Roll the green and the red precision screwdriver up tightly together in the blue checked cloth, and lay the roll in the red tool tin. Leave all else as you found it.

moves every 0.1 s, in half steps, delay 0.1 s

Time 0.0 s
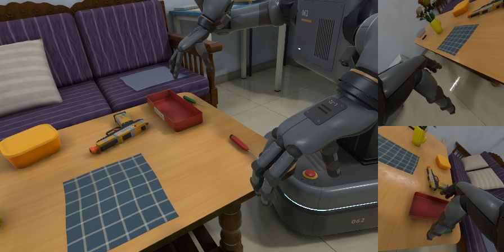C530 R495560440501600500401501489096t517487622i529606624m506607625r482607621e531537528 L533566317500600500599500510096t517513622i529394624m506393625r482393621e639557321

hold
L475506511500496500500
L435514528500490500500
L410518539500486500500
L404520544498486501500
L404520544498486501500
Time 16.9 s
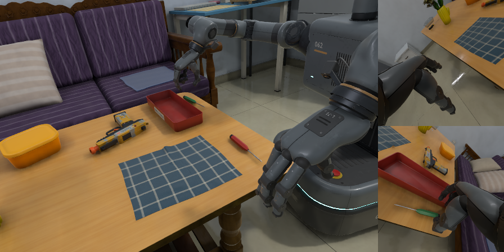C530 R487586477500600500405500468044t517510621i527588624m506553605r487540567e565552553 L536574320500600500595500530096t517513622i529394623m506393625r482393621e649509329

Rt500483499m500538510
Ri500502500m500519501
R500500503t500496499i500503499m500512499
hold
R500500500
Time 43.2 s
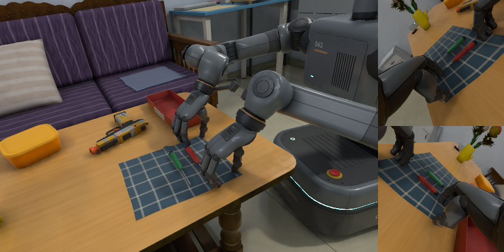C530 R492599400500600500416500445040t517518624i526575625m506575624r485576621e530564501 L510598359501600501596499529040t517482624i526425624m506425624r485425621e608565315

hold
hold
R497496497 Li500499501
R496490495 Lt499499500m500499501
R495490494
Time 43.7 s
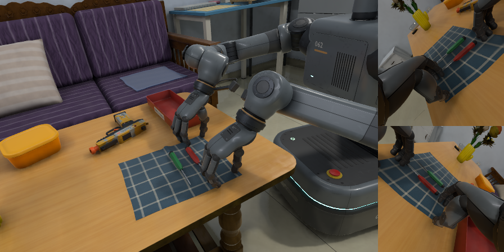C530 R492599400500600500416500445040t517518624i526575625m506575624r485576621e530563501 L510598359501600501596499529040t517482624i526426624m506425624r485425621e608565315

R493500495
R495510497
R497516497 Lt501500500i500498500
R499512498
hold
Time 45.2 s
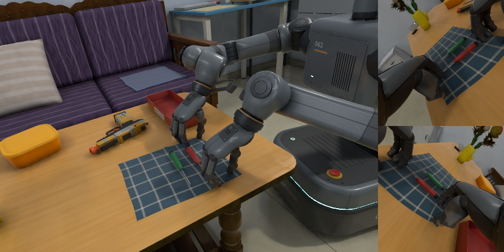C530 R490599398500600500417500445030t516520624i525567625m506567624r486565621e530563498 L508598359501600501596499528026t517474624i525432625m506433625r486433621e607566315

R493510495t501507500i500495500m500495500r501494500 L494510500t500496500i499506500m500505500r500505500
R493510495500500503500t501508499i500495500m500495500r501494500 L494510500t500496500i499506500m500505500r500505500
R492510496t501509499i500495500m500495500r501494500 L494510500t500495500i499506500m500505500r500505500
R492510496i500495500m500495500r501494499 L494510500t500495500i499506500m500505500r500506500
R492510496498500501500t500507500i499495500m500495500r501494499 L494510500t500495500i499506500m500505500r501506500
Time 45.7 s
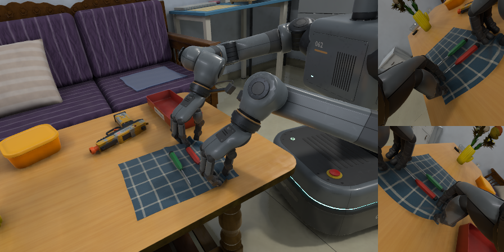C530 R489599397499600500417499445016t516526624i525559625m506559625r487556622e530563497 L507598359500600501596500529012t517469624i525441625m506441625r486441621e606566316

R495510497t500506500i499494500m500495500r501494500 L494510500t500495500i499506500m500505500r501506500
R495510497t500506500i499494500m500495500 L494510500500500500500t500494500i499506499m500505500r501506500
R492510496500500503500t501508499i499494499m500495500r500497500 L493510498t500494500i499506499m500505500r501506500
R492510496t501508500i500494499m500495500 L493510498t500493500m500505500
R495510497t501508500m500496500 L494512500t500492499m500504500
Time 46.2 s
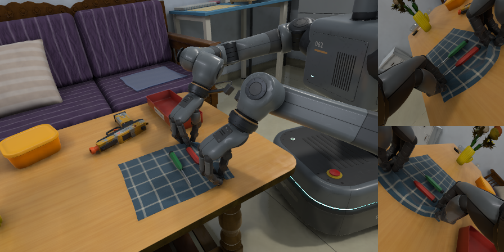C530 R488599396498600499417498445002t516533624i524551625m506551625r487548621e530563496 L505598358499600501596500529000t516464624i524450625m506449625r487450622e605567316

Rt501507499 L497512500t501490498
Ri500497499m500498499 L497512500t502485495i500505498m500504498
R497512500t503521493i499491496m500494497 Lt504473489i499513495m500508496
R497508497t505532487i499484493m500490495 L498508501t506462482i498519491m500511494
R497504497t506538482i498480490m500488494 L498504501t506462481i498520490
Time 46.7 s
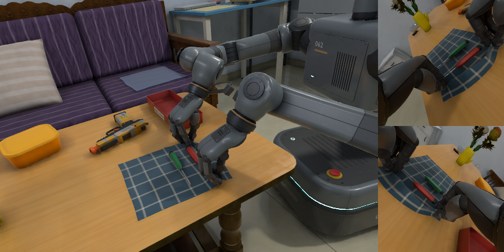C530 R487599395498600499417498445000t516536625i524549624m506549625r487548621e530563496 L504598359499600501596500529000t516461624i524450625m506451625r487452621e604567317

R499502498 L498502501
R500500500m500489493 L498500501
R500498500 L500498500498502501500
R500496497t506537482 L500498500498500501500m500512493
R499490496 L499492498500500500500
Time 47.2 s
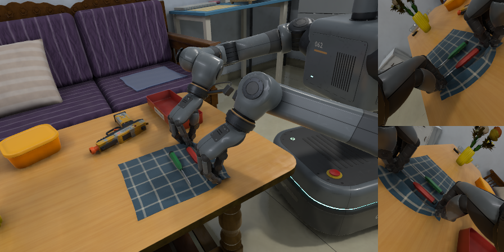C530 R487599395498600499417498445000t515537624i524548624m506549625r487548621e529563495 L504598359499600501596500528000t516457624i524453624m506450626r487452621e604567317

R497484497500500497500 L497484500500500497500
R496480498 L496478498502500496500m500512493
R495480497500500497500 L494478500
R497486497 L496486498
R499494498502500499500
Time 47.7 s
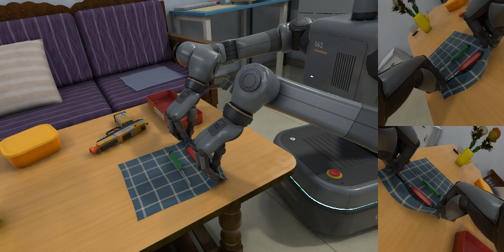C530 R486595394500600499417499445000t515537624i524548624m506549625r487548621e529561494 L503594358501600501596498528000t515457624i524452624m506450626r487452621e602565317

hold
R500500500
hold
hold
L500500500
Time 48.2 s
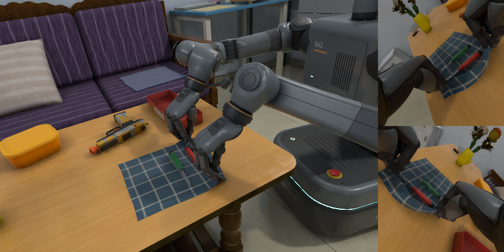C530 R486594394500600500417500445000t515537624i524548624m506549625r487548621e529560493 L503593358501600501596498528000t515457624i524452624m506450626r487452621e602565317

hold
hold
L498498501
hold
hold
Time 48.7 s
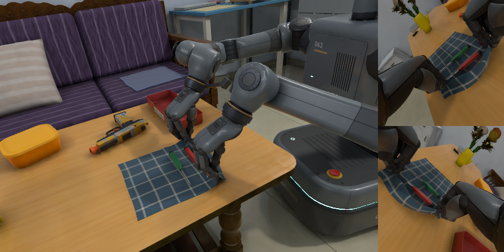C530 R486594394500600500417500445000t515537624i524548624m506549625r487548621e529560493 L503593359501600501596498528000t515457624i524452624m506450626r487452621e602565317

hold
hold
hold
hold
hold
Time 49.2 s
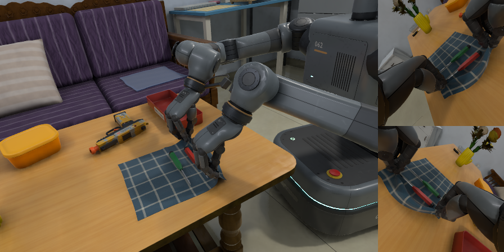C530 R486594394500600500417500445000t515537624i524548624m506549625r487548621e529560493 L503593359501600501596498528000t515457624i524452624m506450626r487452621e602565317

hold
hold
hold
hold
R487494500 L489494491e497492500
